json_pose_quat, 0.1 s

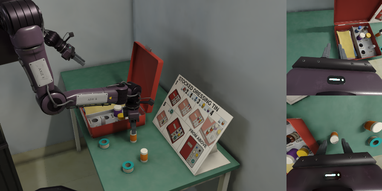R 457 -262 81, -1 0 -100, -51 -86 0, 48. L 464 220 263, 62 -34 -71, -48 -87 0, 24. Base. Camera -151 -1089 868, 54 67 -51, 78 -63 0
{"right": {"position": [0.457, -0.262, 0.081], "rotation": [0.002, 0.965, -0.262, -0.003], "gripper": 0.048}, "left": {"position": [0.464, 0.220, 0.263], "rotation": [0.096, 0.895, -0.231, 0.369], "gripper": 0.024}, "base": [0.000, 0.000, 0.000]}

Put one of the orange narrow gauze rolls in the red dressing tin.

{"right": {"position": [0.457, -0.263, 0.058], "rotation": [0.001, 0.965, -0.262, -0.002]}}
